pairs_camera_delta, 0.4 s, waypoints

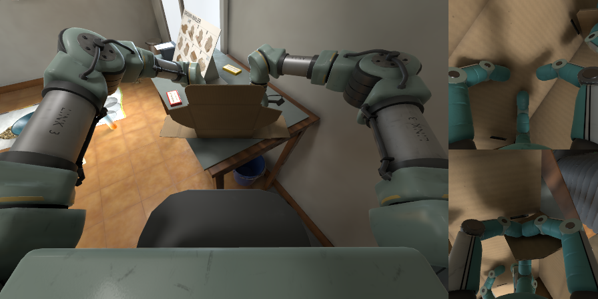R 112 -95 622, -2 73 68, -59 54 -60, 1, tips 0 -7 131, 6 1 131, -8 8 132. L -5 -107 661, 47 63 62, 83 -7 -56, 38, tips 0 27 132, 23 -14 132, -23 -14 132. Base. Head 0 54. Camera 494, 0 -59 -81

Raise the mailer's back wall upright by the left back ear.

R: position x=+5 y=+0 z=+14 rotation rx=-9.2 ry=-0.1 rz=+0.2 grip=-1 thumb thumb_x=+0 thumb_y=+10 thumb_z=-6 index index_x=-13 index_y=-5 index_z=-10 middle middle_x=+10 middle_y=-15 middle_z=-10 | L: position x=+0 y=+5 z=+4 rotation rx=-0.5 ry=+0.1 rz=-0.2 grip=+7 thumb thumb_x=+0 thumb_y=+0 thumb_z=+0 index index_x=+0 index_y=-3 index_z=+1 middle middle_x=-6 middle_y=-4 middle_z=+3 | base forward=+0 left=+0 turn_left=+0.0 | head pan=-0.2 tilt=-0.1
